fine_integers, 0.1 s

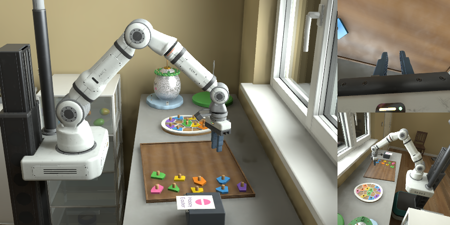R 625 -52 77, 0 1 -100, -47 88 1, 25. Camera 407 -1610 809, 2 94 -35, 100 -2 0
62451,-5167,7680,-7576,30487,88,2452

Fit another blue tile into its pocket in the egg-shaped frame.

62932,-11440,7553,-6242,30804,-46,2452
